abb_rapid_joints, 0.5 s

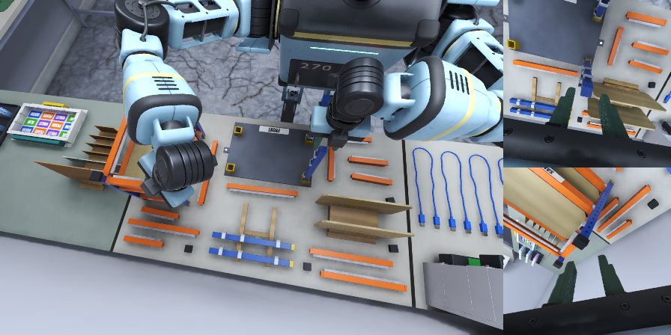R joints 145 37 -118 80 -96 106 71, 577 -393 335, 5 -60 -80, 63 64 -44, 33. L joints 129 11 -81 99 -72 99 -89, 400 -13 314, -1 0 -100, -2 100 0, 36. Torso joints 436. Base. Camera 671 -127 834, -33 -10 -94, -18 98 -5
T_ROB_R: MoveAbsJ [144.6,36.8,-117.9,80.2,-96.4,105.8,71.0], vmax, fine, tool0;
T_ROB_R: g_MoveTo 33.3;
T_ROB_L: MoveAbsJ [129.0,11.4,-81.1,99.0,-72.4,99.0,-88.7], vmax, fine, tool0;
T_ROB_L: g_MoveTo 35.6;
Set_torso [435.8];
Set_base [0.0,0.0,0.0];

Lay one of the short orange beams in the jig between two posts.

T_ROB_R: MoveAbsJ [137.9,28.9,-122.4,69.3,-106.6,108.0,109.2], vmax, fine, tool0;
T_ROB_L: MoveAbsJ [128.9,11.4,-81.2,98.9,-72.4,99.0,-88.8], vmax, fine, tool0;
Set_base [-0.1,0.1,0.0];
